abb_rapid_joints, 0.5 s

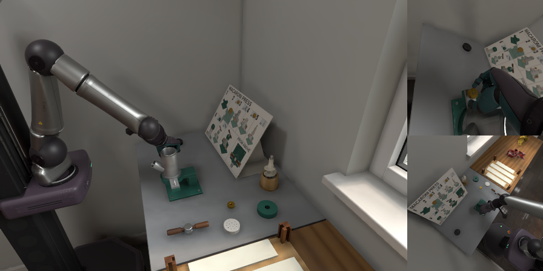R joints 27 21 11 114 49 43 -107, 471 -14 102, 0 0 -100, 60 80 0, 18, tips 11 24 124, 19 70 126, 6 45 69, -9 41 63, -22 40 57. Torso joints 613. Base. Camera 403 -882 700, 22 84 -50, 96 -28 -5
MoveAbsJ [26.9,20.9,10.6,114.3,49.1,42.8,-107.3], vmax, fine, tool0;
g_MoveTo 18.3;
Set_thumb [11.3,23.9,124.4];
Set_index [18.6,69.8,126.0];
Set_middle [6.1,44.6,69.1];
Set_ring [-9.5,41.2,62.5];
Set_little [-21.6,40.4,56.6];
Set_torso [613.1];
Set_base [0.0,0.0,0.0];

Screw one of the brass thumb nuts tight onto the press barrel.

g_MoveTo 0.0;
Set_thumb [6.6,43.5,123.1];
Set_index [25.3,50.0,123.0];
Set_middle [6.1,44.6,68.7];
Set_ring [-9.5,41.1,62.1];
Set_little [-21.3,40.4,56.2];
Set_base [-0.2,-0.2,0.0];
